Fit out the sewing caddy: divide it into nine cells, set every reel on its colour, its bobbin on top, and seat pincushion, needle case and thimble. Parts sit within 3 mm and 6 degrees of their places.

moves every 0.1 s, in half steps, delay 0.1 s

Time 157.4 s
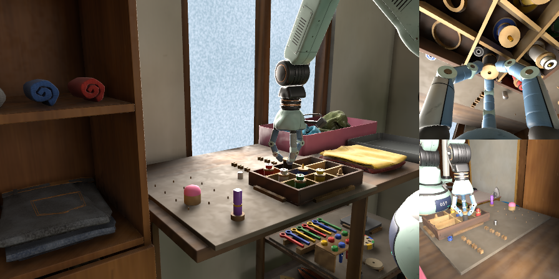C513 R558571492500600500417500445023t500481646i517510646m483510646e580438446

R500460500
R500458500
R497456498
R486454492
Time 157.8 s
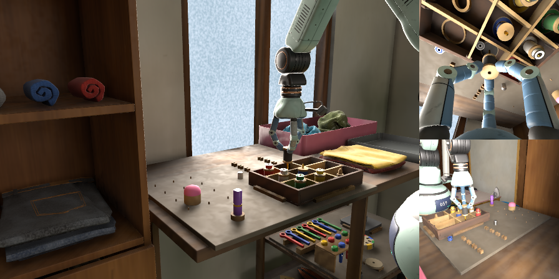C513 R558562493500600500417500445023t500481646i517510646m483510646e583434441

R458464474
R429480456
R413502446
R410520444
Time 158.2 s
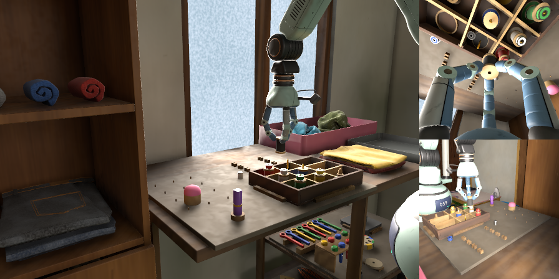C513 R549554487500600500417500444023t500481646i517510646m483510646e582431434

R410534444
R414542444
R423554450i488491493
R437560461
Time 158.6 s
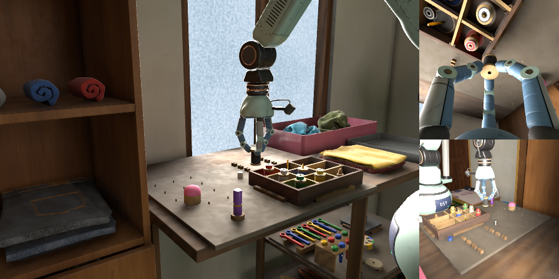C513 R530561475501600501417501445023t500481646i517510646m483510646e572435433

R461558476
R483548489
R497526498
R501508498
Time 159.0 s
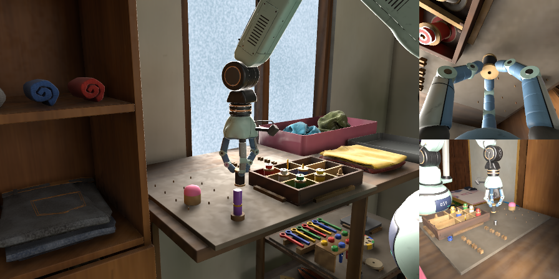C513 R520573469500600501417501445023t500481646i517509646m483510646e562442435

hold
hold
R499506502
R499512502
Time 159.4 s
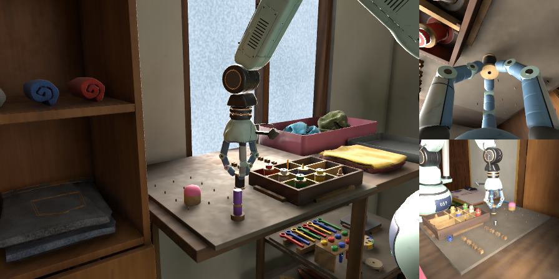C513 R520574469500600500417500444023t500481646i517509646m483510646e562442435

R500512500
R500510500
hold
R500504500
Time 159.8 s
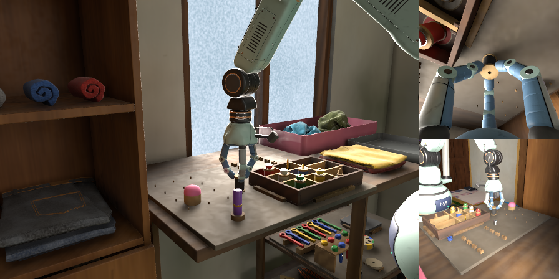C513 R520577469500600500417500444023t500481646i517509646m483510646e561444436

hold
hold
Ri487493494m512495495
hold
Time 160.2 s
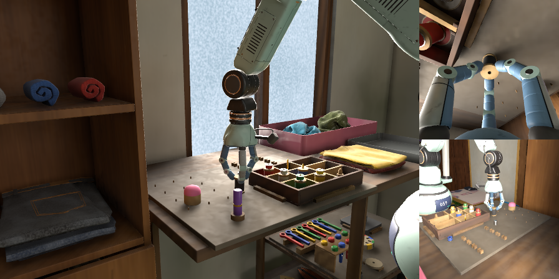C513 R520577469500600500417500444023t500481646i517509646m483510646e560444436

Rt500508497i490494495m509496496
Rt500502499i497498499m503498499
Rt500499500i501500500m499500500
Rt500497500i503501500m497501500
Rt500497500
hold
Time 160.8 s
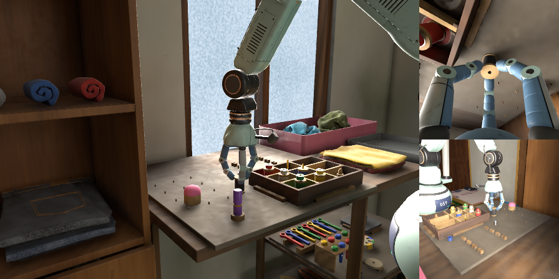C513 R520577469500600500417500444027t500479646i519511647m482511646e560444436

Rt500498500i501501500
Rt500498500m499501500
Ri501501500m498501500
hold
R502496501t500499500m499500501
R506476501
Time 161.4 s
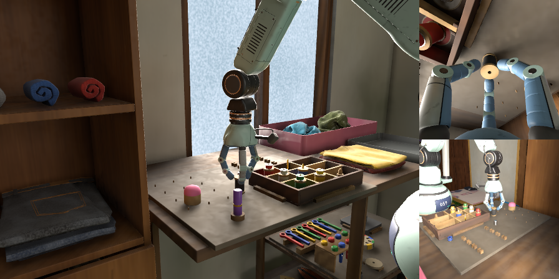C513 R520577469500600500417500444033t500476646i521512646m479512646e560444436

R518456504
R552454516
R586464528
R605474535
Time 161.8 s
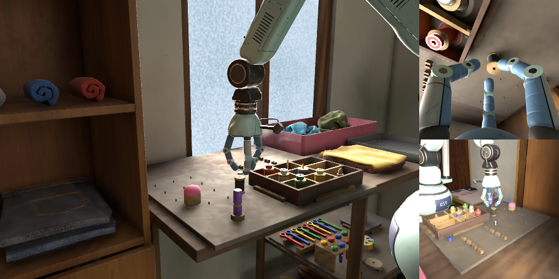C513 R526570470500600501417500444034t500475646i522512646m479512647e566439434

R612482536
R613490535
R613496535499500497500
R611504534
